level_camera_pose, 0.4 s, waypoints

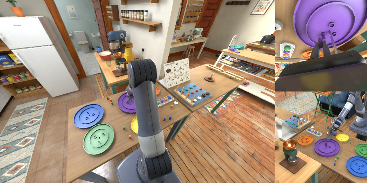R -24 635 605, 10 89 44, -98 1 21, 14. Base. Head -30 42. Camera 749, 0 67 74, 100 0 0
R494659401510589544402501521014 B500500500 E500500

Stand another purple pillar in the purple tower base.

R481669404518587545407500537000 B500500501 E503501
